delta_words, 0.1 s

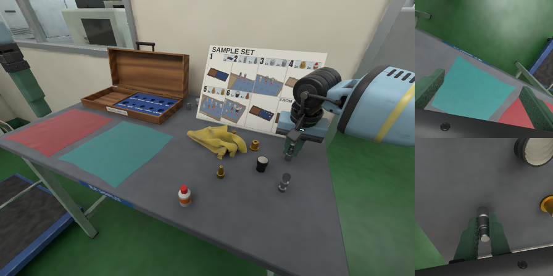R 251 339 401, 8 98 16, -91 0 40, 16. L -333 130 269, 0 100 0, -99 0 14, 110. Base. Head 8 36. Camera 379, 0 59 81, 100 0 0

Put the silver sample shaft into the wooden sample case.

R up 5 tipaway 0 close 5 E500500
